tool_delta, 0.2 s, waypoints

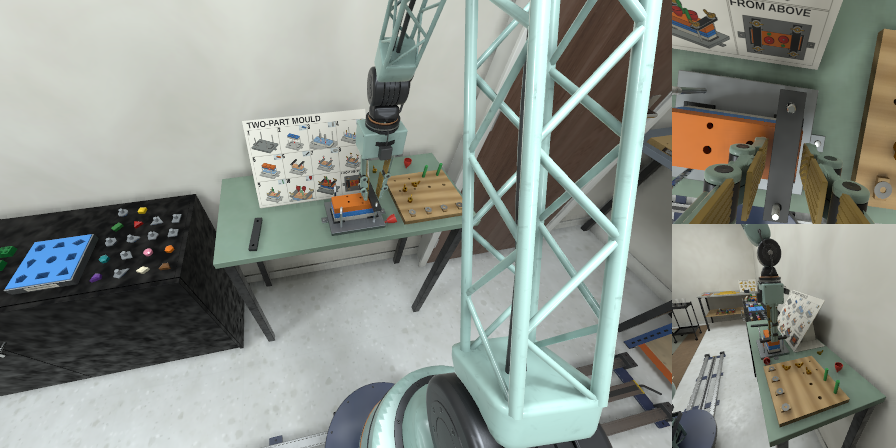R 121 616 662, 0 100 0, 98 0 20, 36. Camera 726, 0 76 64, 100 0 0

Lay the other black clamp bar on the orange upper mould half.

R500500498
